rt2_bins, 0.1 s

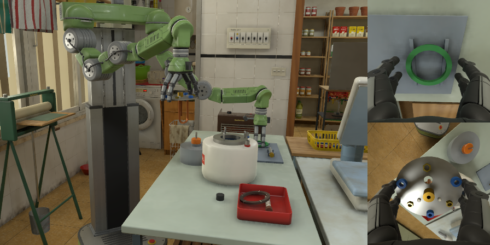R 571 79 327, 0 0 -100, -27 96 0, 126, tips 19 -71 147, 18 72 147, -18 72 146, -18 -71 147. L 383 646 33, 0 0 -100, -78 62 0, 120, tips 18 68 146, 18 -68 146, -18 -68 147, -18 68 147. Base. Camera 1707 -504 503, -86 46 -21, 46 89 1

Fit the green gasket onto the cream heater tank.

0 128 128 128 128 128 128 29 128 128 128 128 128 128 128 127 128 128 128 128 128 128 128 128 128 128 13 128 128 128 128 129 128 128 128 128 128 128 128 128 128 128
